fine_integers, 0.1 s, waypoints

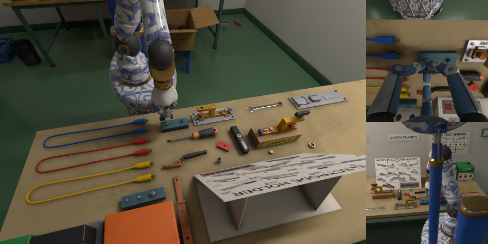R 373 105 75, 0 -1 -100, 49 87 -1, 10, tips 0 -12 145, 8 2 145, -17 9 147. Base. Camera 812 68 583, -61 14 -78, 22 98 1
37305,10451,7463,-8032,-30358,105,984,0,-1169,14491,790,164,14527,-1671,903,14653,0,0,0

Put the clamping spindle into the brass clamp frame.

37305,10429,9481,-7993,-30341,89,0,0,-880,14359,106,170,14232,-783,447,14286,37,-41,11
